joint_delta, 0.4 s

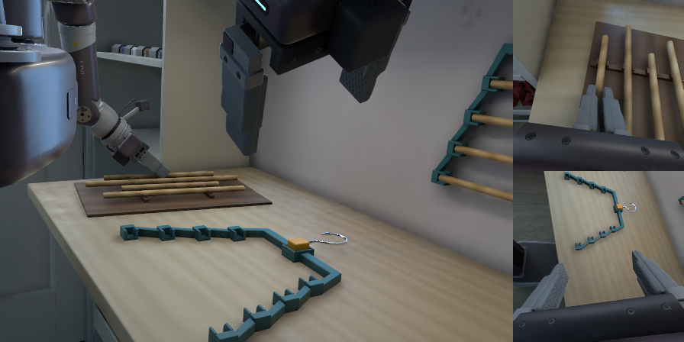R joints 38 5 24 132 56 51 -11, 303 -193 281, 23 64 -73, 92 10 38, 94. L joints 72 76 9 77 96 45 23, 365 608 32, 76 4 -65, 6 -100 0, 11. Torso joints 837. Base. Camera 131 -526 315, 37 90 -23, 93 -37 7

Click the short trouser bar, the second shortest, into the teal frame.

R501501500499499501500500 L496420514572480508494489 B500500500
